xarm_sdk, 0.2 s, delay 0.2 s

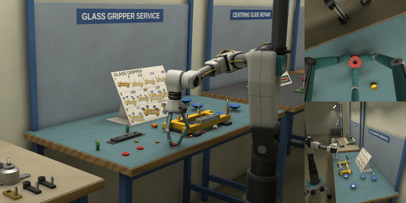R 427 -160 12, 0 0 -100, 92 38 0, 25, tips 0 -19 199, 16 9 199, -16 9 199. Base. Camera -242 1658 618, 38 -90 -21, -92 -40 2
arm.set_servo_cartesian([427.0, -160.3, 11.7, 180.0, -0.1, 112.5])
arm.set_gripper_position(120)
arm.move_thumb(0.0, -19.2, 199.0)
arm.move_index(16.0, 9.1, 199.4)
arm.move_middle(-16.3, 9.3, 199.3)
base.move(0.0, 0.0, 0.0)

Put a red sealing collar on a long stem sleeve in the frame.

arm.set_servo_cartesian([427.0, -173.6, 31.1, 180.0, -0.1, 112.5])
arm.set_gripper_position(49)
arm.move_thumb(0.0, -12.5, 197.4)
arm.move_index(6.4, 4.4, 196.5)
arm.move_middle(-7.4, 4.3, 196.3)
base.move(-0.1, -0.1, 0.0)
